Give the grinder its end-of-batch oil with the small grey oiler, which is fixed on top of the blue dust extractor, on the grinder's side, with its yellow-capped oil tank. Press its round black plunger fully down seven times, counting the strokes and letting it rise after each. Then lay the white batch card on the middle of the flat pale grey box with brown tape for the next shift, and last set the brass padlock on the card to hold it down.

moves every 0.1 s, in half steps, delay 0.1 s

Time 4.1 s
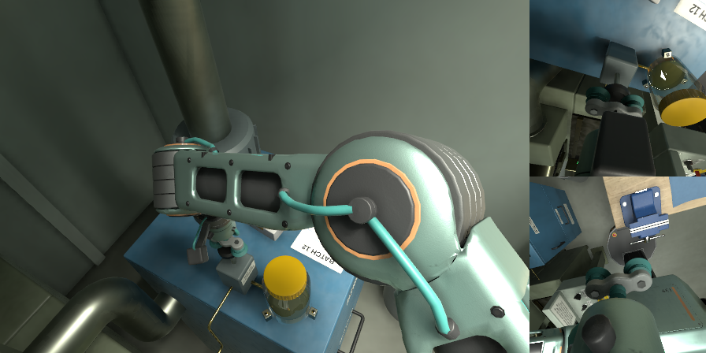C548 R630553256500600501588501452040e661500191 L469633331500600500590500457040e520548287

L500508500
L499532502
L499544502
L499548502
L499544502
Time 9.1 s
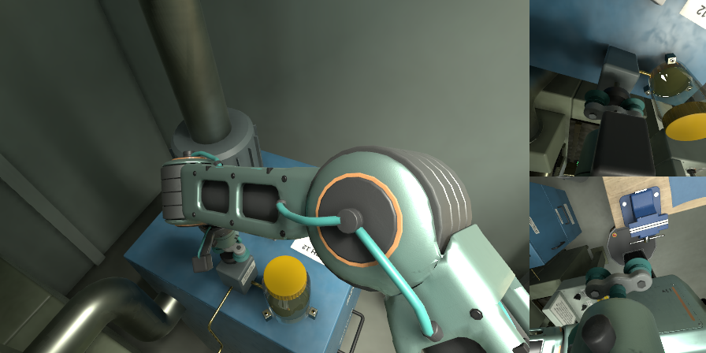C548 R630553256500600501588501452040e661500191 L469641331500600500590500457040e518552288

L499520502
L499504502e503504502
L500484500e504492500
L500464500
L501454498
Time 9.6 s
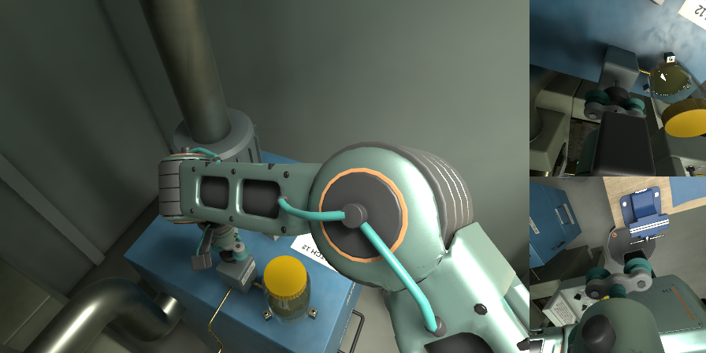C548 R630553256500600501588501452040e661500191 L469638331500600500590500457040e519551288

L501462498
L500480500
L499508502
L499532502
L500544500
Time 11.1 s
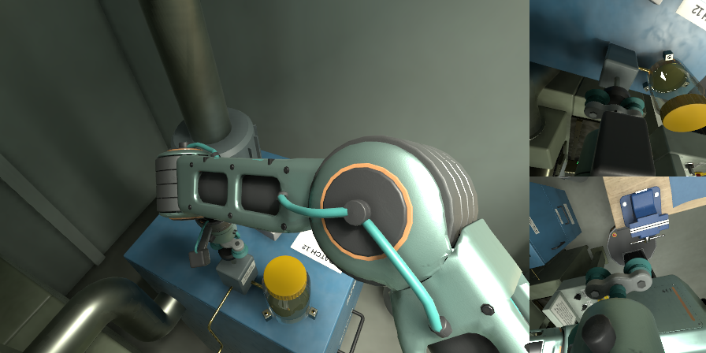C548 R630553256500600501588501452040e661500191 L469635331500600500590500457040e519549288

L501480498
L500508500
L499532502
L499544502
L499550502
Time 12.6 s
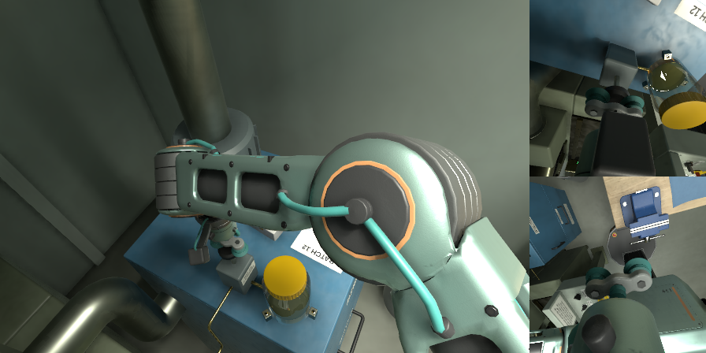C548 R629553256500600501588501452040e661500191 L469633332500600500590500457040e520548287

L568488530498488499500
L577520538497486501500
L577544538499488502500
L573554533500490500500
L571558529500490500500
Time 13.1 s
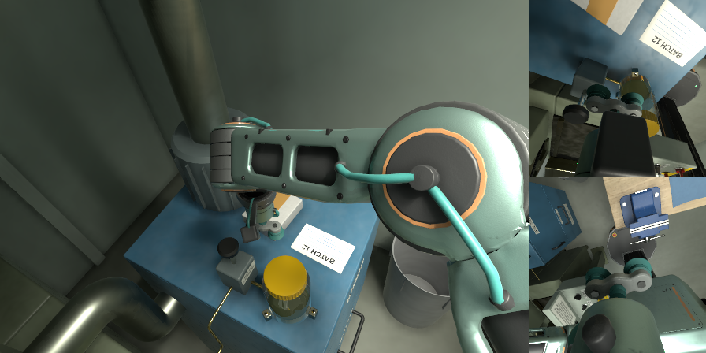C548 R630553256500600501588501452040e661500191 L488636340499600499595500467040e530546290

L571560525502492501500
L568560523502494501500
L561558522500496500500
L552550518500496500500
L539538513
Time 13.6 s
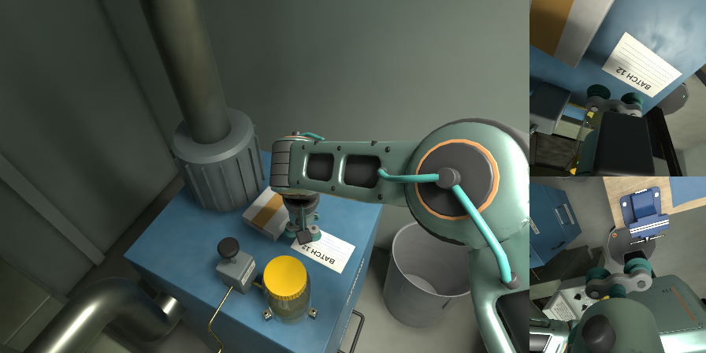C548 R630553256500600501588501452040e661500191 L506653347499600499596500474040e540555295

L527526509501498498500
L514512504
hold
L501500498
hold
L498504499
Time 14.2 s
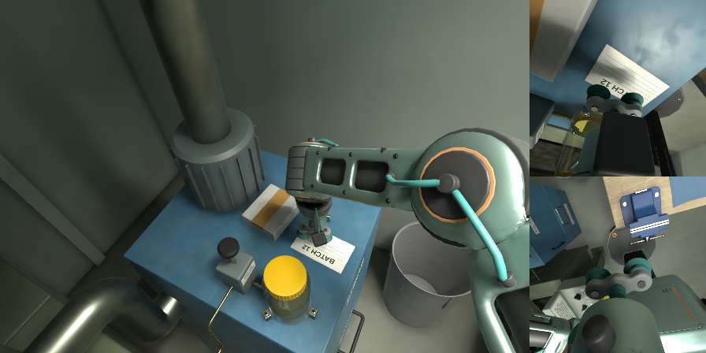C548 R630553256500600501588501452040e661500191 L511658349500600499597500475040e543559296

L497518498e502518504
L498534496
L499540497
L499536497500500500460
L499526497
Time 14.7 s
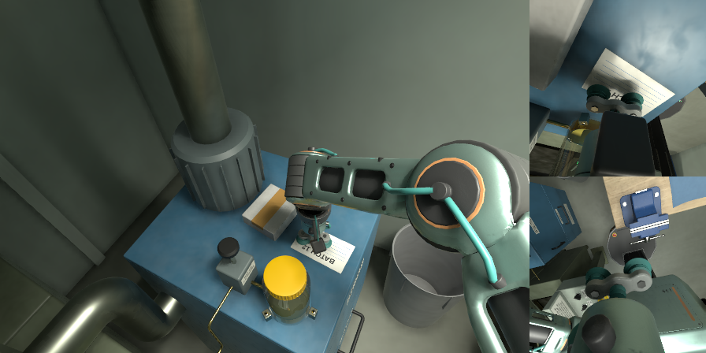C548 R630553256500600501588501452040e661500191 L511664348500600499597500475040e543564297

L500514500
L500506500
hold
hold
hold
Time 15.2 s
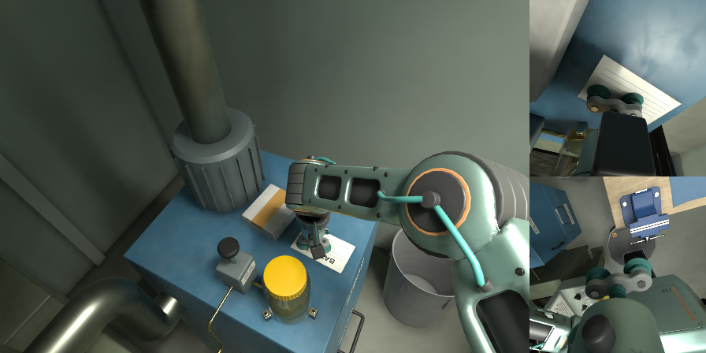C548 R630553256500600501588501452040e661500191 L511668348500600499597500475000e542567298

hold
L500484500
L501464498
L503446499
L500438500500496500500
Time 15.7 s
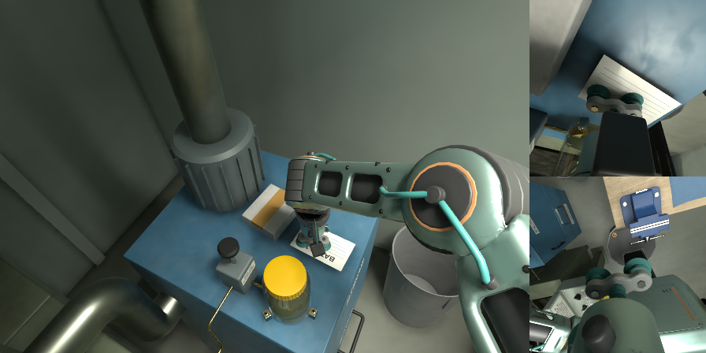C548 R629553256500600501588501452040e661500191 L510664348500600500597500475000e543564297

L495446501502482501500
L491462504502466501500
L487478506502454501500
L486492508502450501500
L486498508503448502500
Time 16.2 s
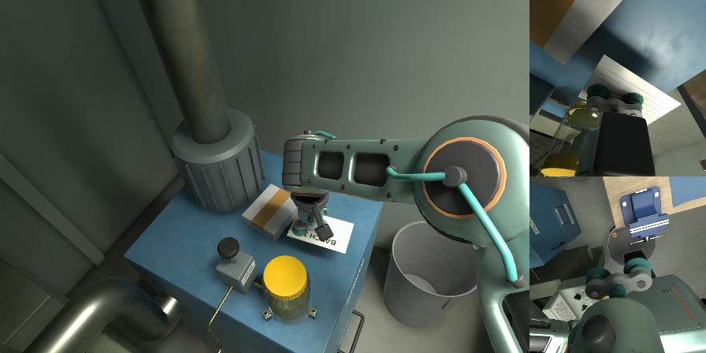C548 R630553256500600501588501452040e661500191 L509652349499600501600501498000e541554295

L485496510504448500500
L483496509504448500500
L481498512504450500500
L474502522504450500500
L465504533504448500500
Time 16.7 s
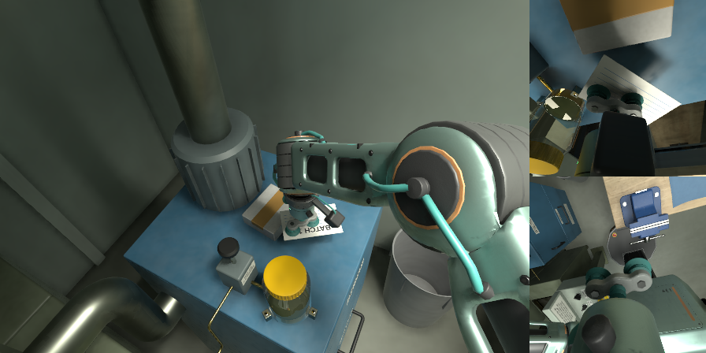C548 R630553256500600501588501452040e661500191 L504651352498600504588500547000e535552293

L458504536504448498500
L457504538504450498500
L460504537505452499500
L464504535505454499500
L469506530504460500500
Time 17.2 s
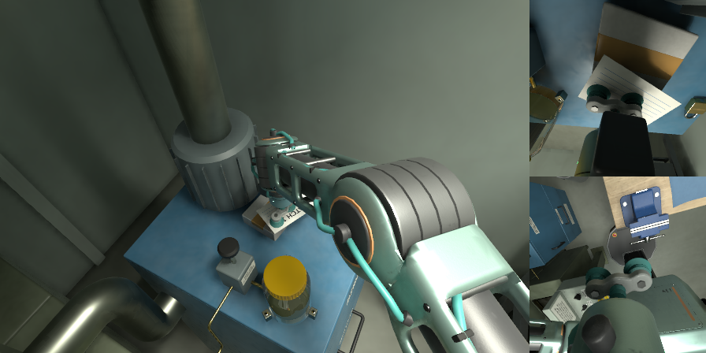C548 R629553256500600501588501452040e661500191 L493652362498600506555496583000e523563293

L474510524504466500500
L482520515503478499500
L491528508503490499500
L495524504502496501500
L500514500
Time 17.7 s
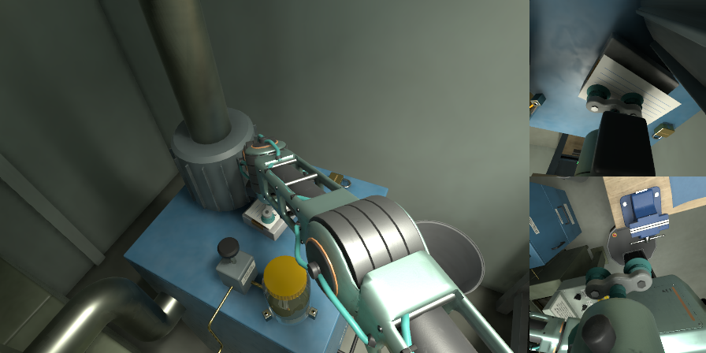C548 R630553256500600501588501452040e661500191 L487656367497600508531494595000e517576292

L503506499
hold
L500500500
hold
L500500500500500500530
hold
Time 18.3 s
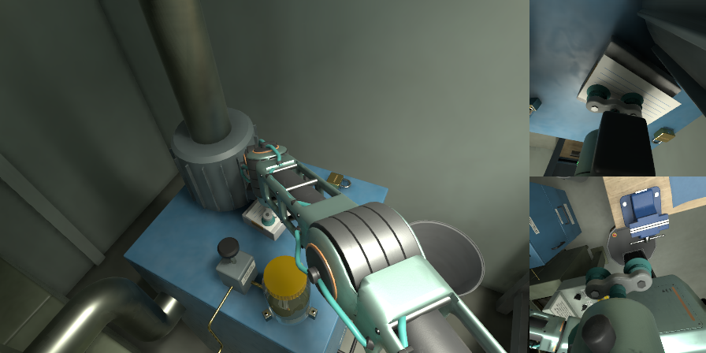C548 R630553256500600501588501452040e661500191 L487658367496600508531494595000e518578293

hold
hold
hold
hold
L500496500
L503480499500502500500
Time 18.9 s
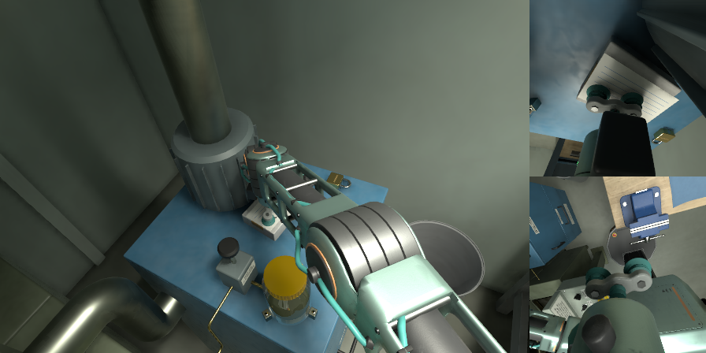C548 R630553256500600501588501452040e661500191 L487659367496600508531494595040e518578293

L508464502502506501500
L521466515508518507500
L535476527512530511500
L543486537515538513500
L544496539514540515500
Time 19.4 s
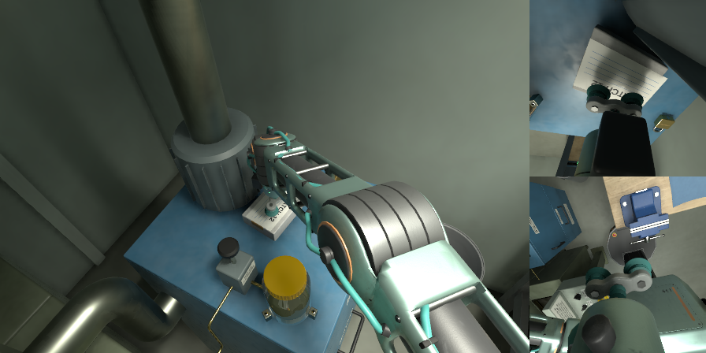C548 R629553256500600501588501452040e661500191 L491652370493599514544490589040e522569294

L546498540514542520500
L546498540514542520500
L546498540513540521500
L547498539514540524500
L548498537514538524500
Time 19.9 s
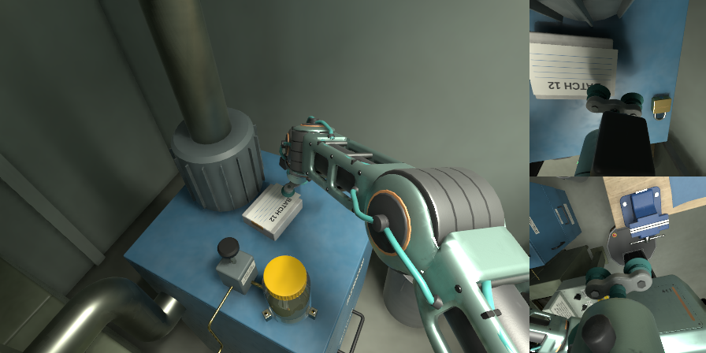C548 R629553256500600501588501452040e661500191 L504651382485594531577492564040e535568297

L546500536511538525500e558518508
L546500536509538528500
L545500533509536528500
L541500526508532526500
L535502523508526523500
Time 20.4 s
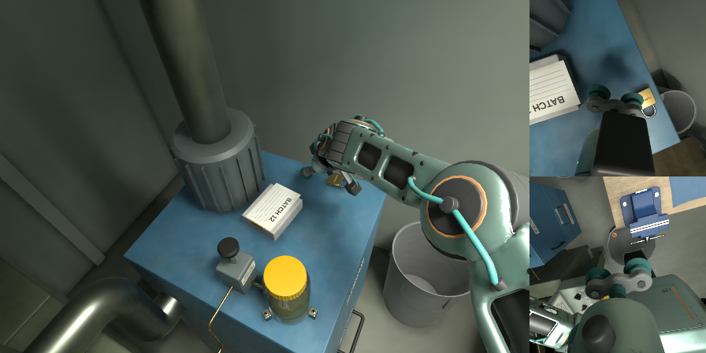C548 R630553256500600501588501452040e661500191 L517651392476585547594509532040e550573299

L527502518505520519500
L519500511504514514500
L509500505503508506500
hold
hold
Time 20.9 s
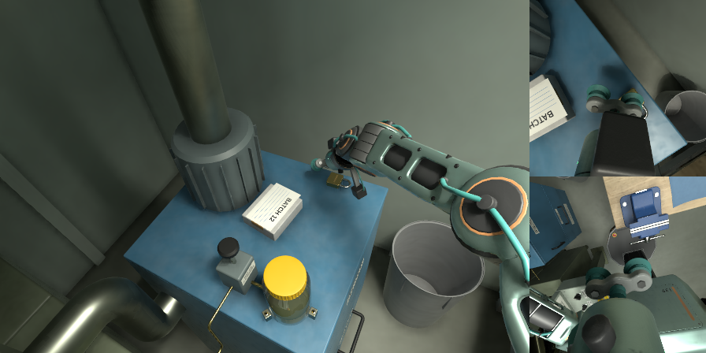C548 R630553256500600501588501452040e661500191 L524652396473579556596523515040e558576299

hold
hold
L498514499
L498530499
L495542504
L492550509
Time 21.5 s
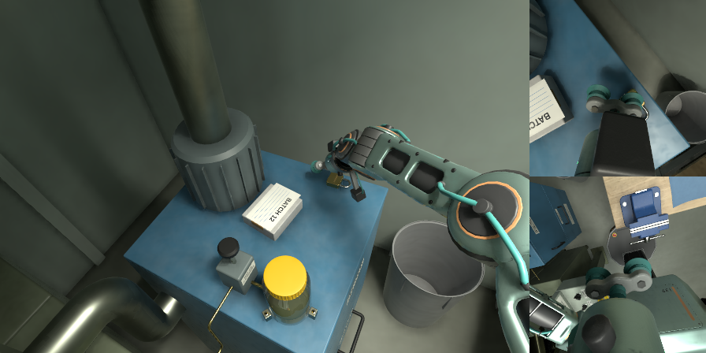C548 R630553256500600501588501452040e661500191 L523655396473578556596522515040e557578299

L491544516
L492532518500500500500
L495522513
L496518507
L499514497
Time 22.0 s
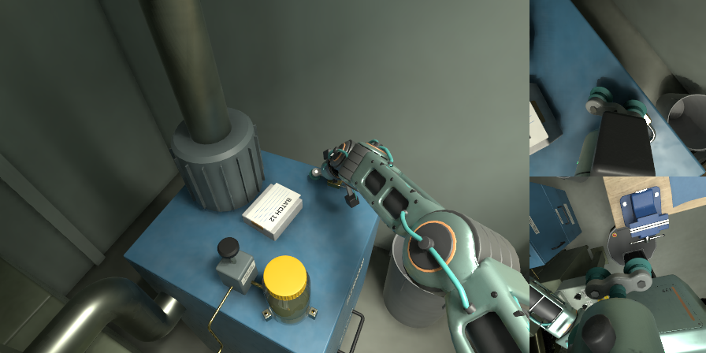C548 R630553256500600501588501452040e661500191 L521664400473579555596522516040e547594298

L499510486
L497510473
L496510467
L494510462
L493510457e548468500
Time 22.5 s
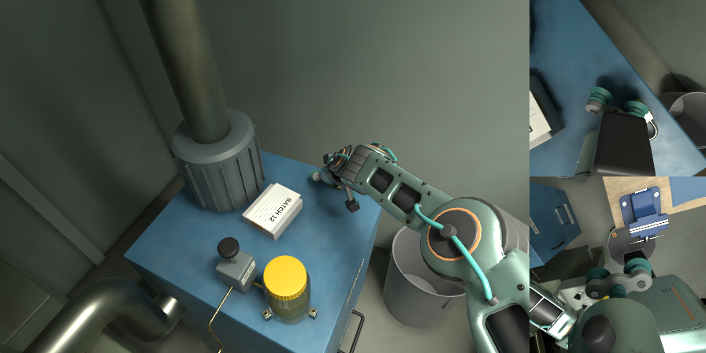C548 R630553256500600501588501452040e661500191 L521664395473579556596522516040e553587299

L492510454
L494510455
L496510459
L496510463
L496510470
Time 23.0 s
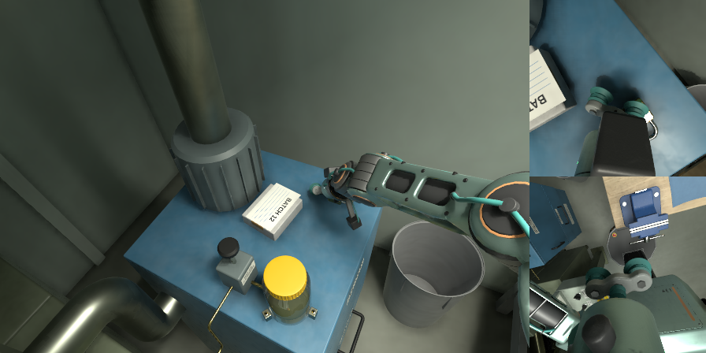C548 R630553256500600501588501452040e661500191 L520664384473579556596522516040e564578298

L494508478
L496508486
hold
hold
L503492490
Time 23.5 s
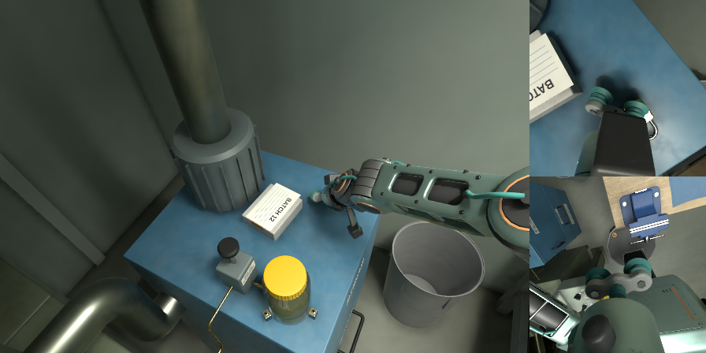C548 R630553256500600501588501452040e661500191 L520664379473579556596522516040e566575298

L507474483497500501500
L515464481487504499500
L523462484475508495500
L525472489467512490500
L525484496460516489500
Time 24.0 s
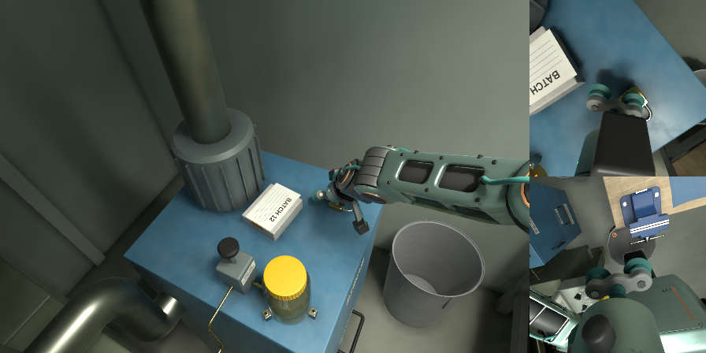C548 R630553256500600501588501452040e661500191 L523658376476584548597521511040e568567297

L526494499457518487500
L528496500458518485500
L529496498465516484500
L529494498469514486500
L526494499477510489500
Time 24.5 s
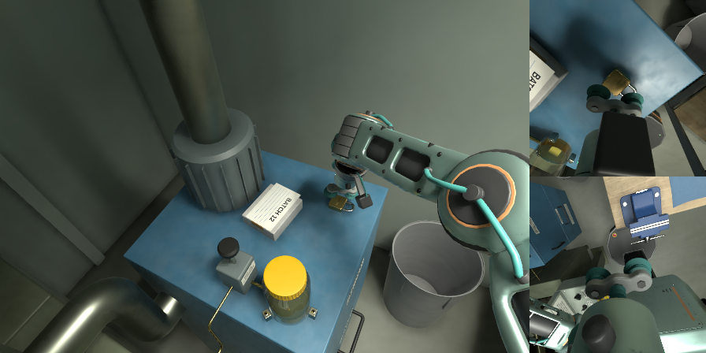C548 R629553256500600501588501452040e661500191 L531656375493598517599509489040e551570299

L514494499484506491500
L505496499
hold
hold
hold
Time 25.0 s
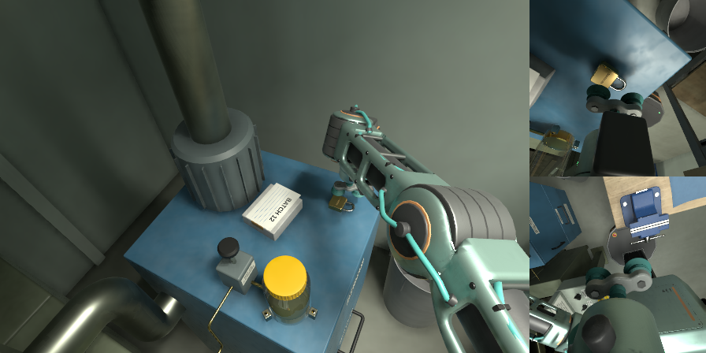C548 R629553256500600501588501452040e661500191 L534655375499600504599501484040e541578299

hold
L502520501500502500500
L502538501
L502542501
L502536501500500500460
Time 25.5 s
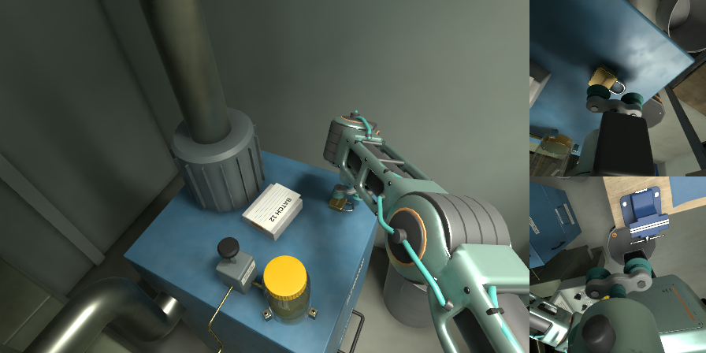C548 R630553256500600501588501452040e661500191 L534659375499600504598501483040e541582298

L501526498
L501516498
hold
hold
hold
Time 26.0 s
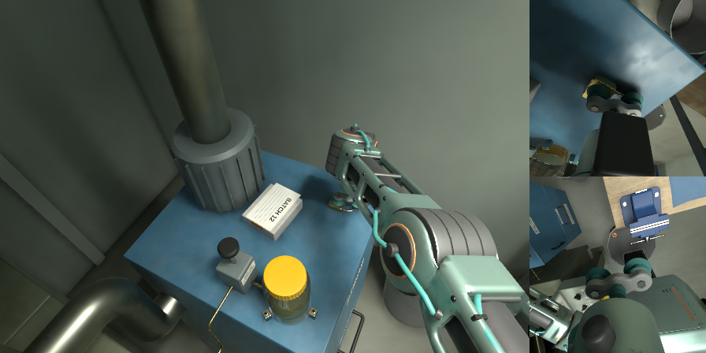C548 R630553256500600501588501452040e661500191 L534665375499600504598502483000e540588298

hold
hold
hold
hold
hold
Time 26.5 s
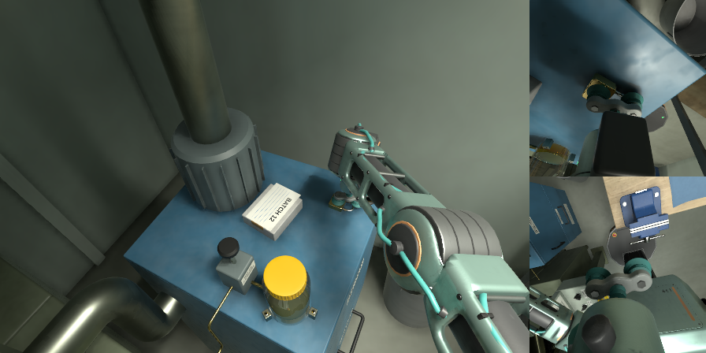C548 R630553256500600501588501452040e661500191 L535665376497600504598504483000e541588298

hold
L500500496
hold
hold
L499486497e488494500
L499470497e490480501
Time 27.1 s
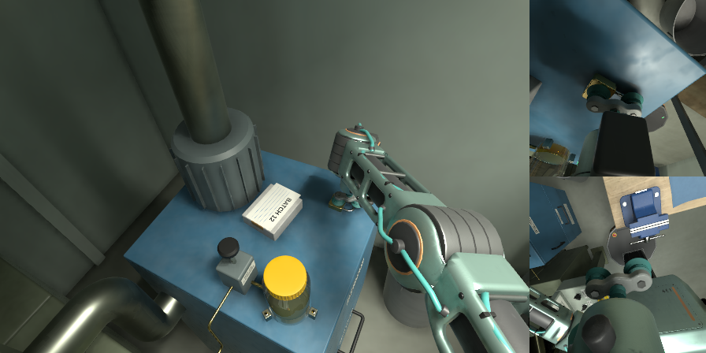C548 R630553256500600501588501452040e661500191 L535665375497600504598504483000e541587298

L499454497
L498442496499502495500
L477444491499512495500
L453454489499522495500
L428476484498532496500
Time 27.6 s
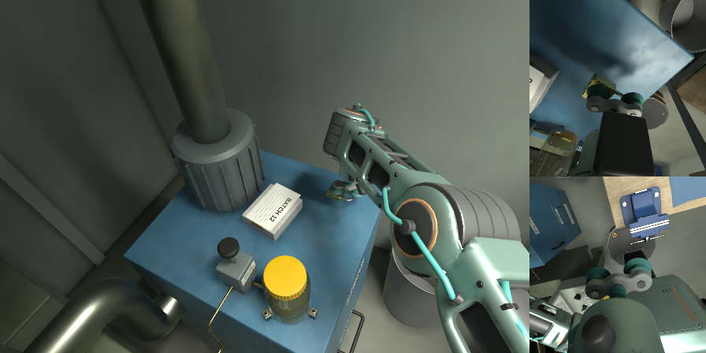C548 R630553256500600501588501452040e661500191 L532653375497600505598504479000e541577299

L413494482498538496500
L408500484498542496500
L411502483498542496500
L414500480497540498500
L420500482497536498500
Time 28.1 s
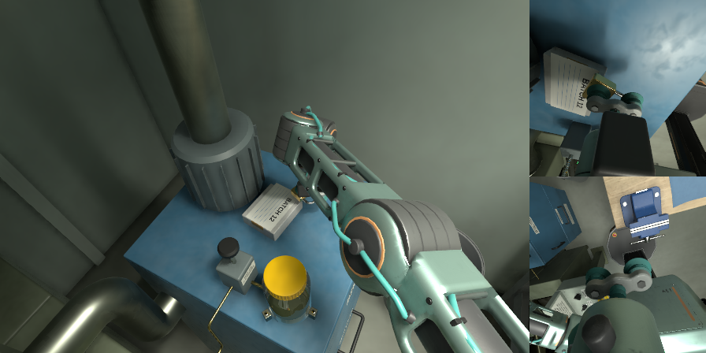C548 R630553256500600501588501452040e661500191 L509650372497600506584506446000e526580296

L431504483497532498500
L446512485497526498500
L468520491497516498500
L488526493
L499520495
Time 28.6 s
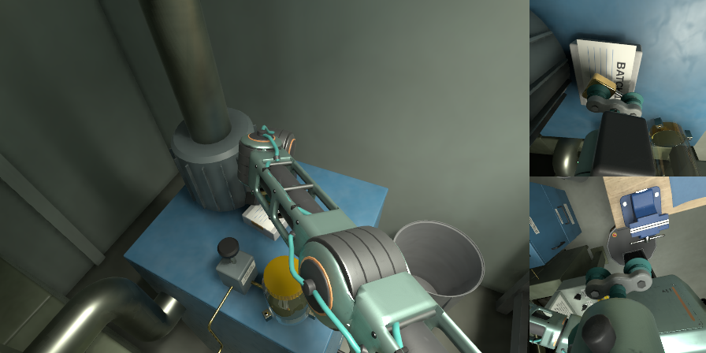C548 R629553256500600501588501452040e661500191 L492653369497600507566507425000e516586291

L503510495
L504504493496500495500
hold
hold
hold
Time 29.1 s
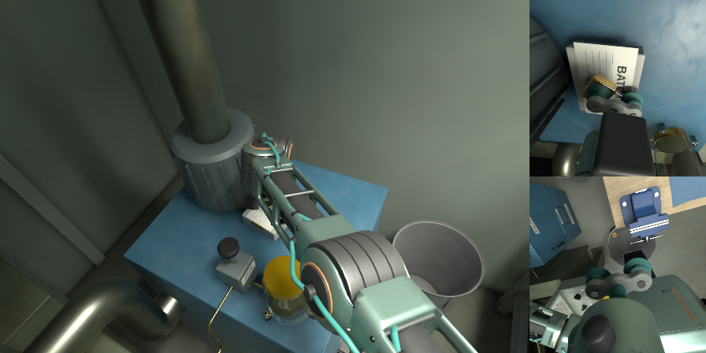C548 R630553256500600501588501452040e661500191 L491655369497600507566508425000e516588291

L501502494495500497530
hold
hold
hold
L502500497
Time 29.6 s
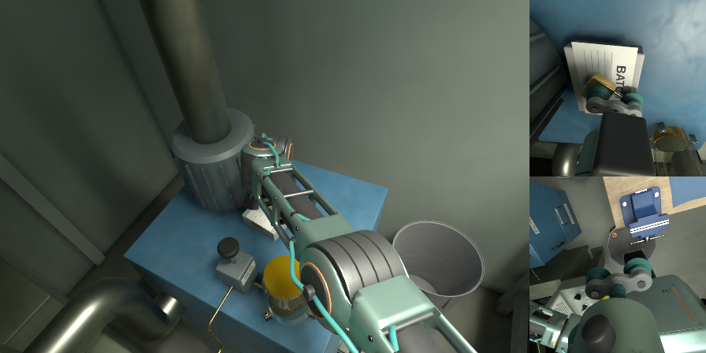C548 R630553256500600501588501452040e661500191 L491656369498600506566506425040e516588291

hold
L502490497
L499472497
L497452494e490478497
L491436483e483470493
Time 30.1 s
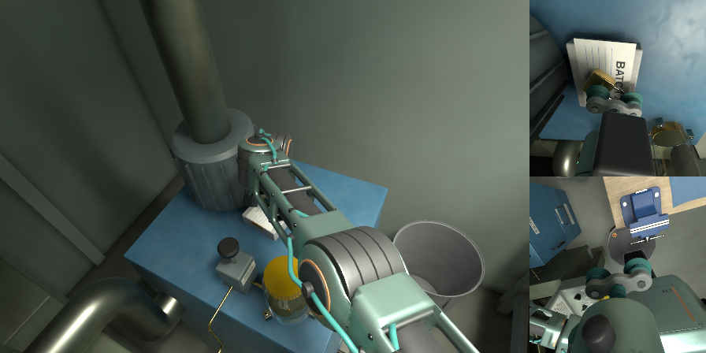C548 R630553256500600501588501452040e661500191 L492652368498600505566505425040e515586291

L485426475e476468490
L481422468e474466485
L480426467e479456488
L483434469e483458493
L487444474
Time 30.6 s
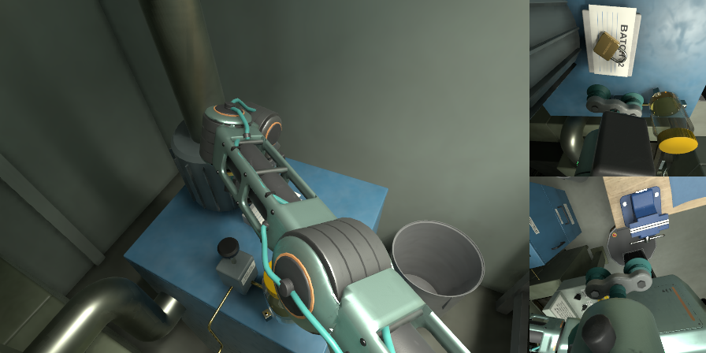C548 R629553256500600501588501452040e661500191 L487632361498600506566505425040e509577289

L490456481
L493472489
hold
L501498498
hold
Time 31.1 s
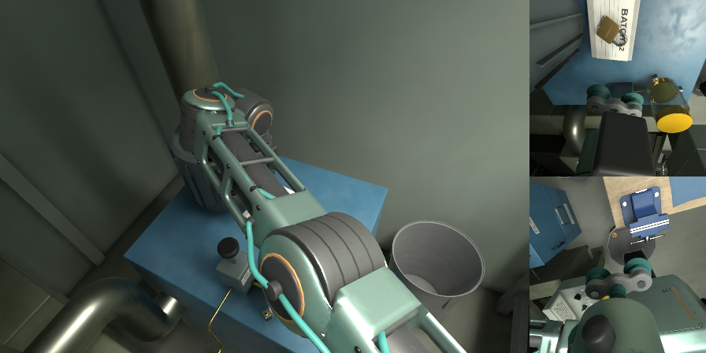C548 R629553256500600501588501452040e661500191 L485624358499600505566505425040e507572287

hold
hold
hold
L502498501
hold
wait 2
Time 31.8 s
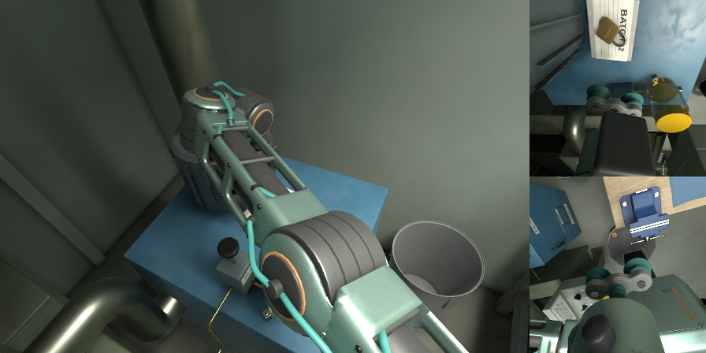C548 R630553256500600501588501452040e661500191 L485624358499600505566505425040e507572287

hold
hold
hold
hold
hold
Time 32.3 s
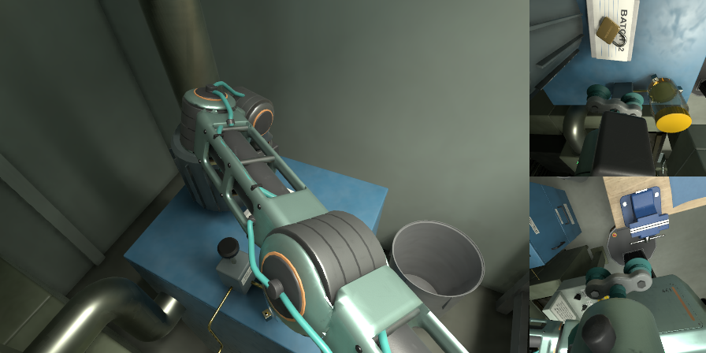C548 R630553256500600501588501452040e661500191 L485624358499600505566505425040e507572287

hold
hold
hold
hold
hold
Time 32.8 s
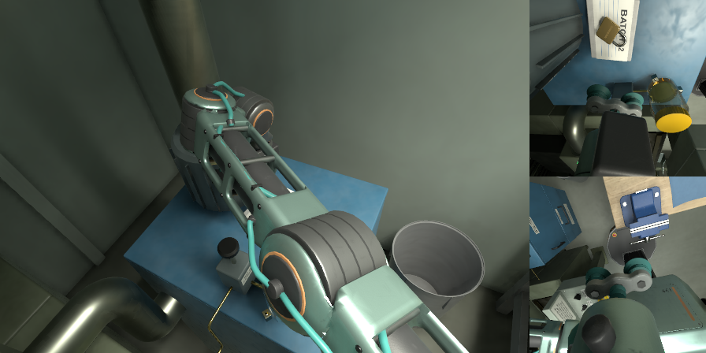C548 R630553256500600501588501452040e661500191 L485624358499600505566505425040e507572287

done
